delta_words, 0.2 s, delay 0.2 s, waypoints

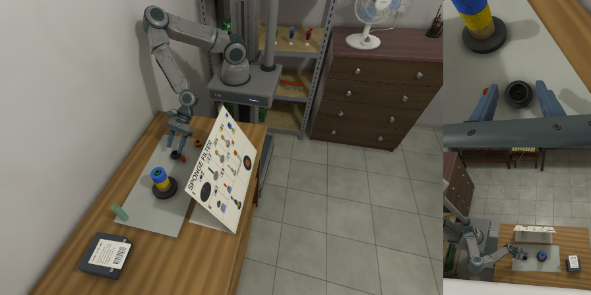R -277 756 680, -38 72 -57, -84 -1 55, 53. Base. Camera 824, -7 75 66, 100 9 0

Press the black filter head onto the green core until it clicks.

R down 4 tipaway 0 close 8 B500500500
